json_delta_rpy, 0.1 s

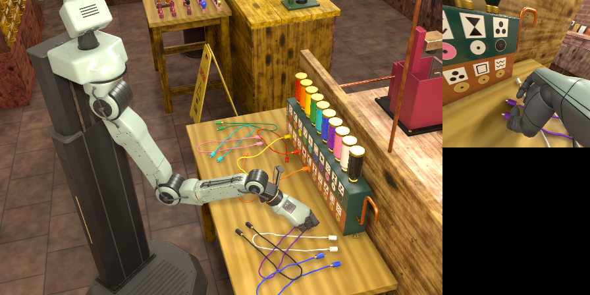R 673 285 36, 4 43 -90, 99 -10 0, 13, tips 22 34 128, 23 79 130, 8 52 89, -14 49 79. Base. Camera 1251 -811 1331, -52 60 -61, 78 62 -6

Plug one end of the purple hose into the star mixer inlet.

{"arm": {"position": {"x": 6.9, "y": 3.4, "z": -4.2}, "rotation": {"roll": 0.1, "pitch": 2.6, "yaw": -0.5}}}
